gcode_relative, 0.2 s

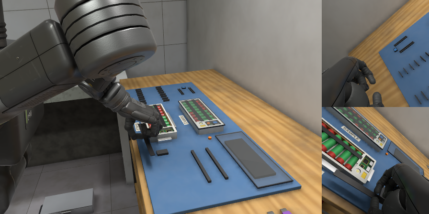R 396 -71 41, 1 0 -100, 100 3 1, 1, tips 17 35 106, 18 58 108, 7 43 69, -10 41 61, -21 40 55. L 458 457 164, 0 0 -100, -100 4 0, 8, tips 17 -30 106, 18 -64 108, 7 -43 74, -9 -40 66, -22 -39 59. Base. Camera 330 -665 407, 17 90 -41, 98 -21 -5

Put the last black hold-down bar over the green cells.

T1 G91 G1 X11.5 Y37.3 Z6.0 A-0.4 B-1.7 C-0.4 S0.0
T2 G91 G1 X0.0 Y0.0 Z0.0 A0.0 B0.0 C0.0 S7.9
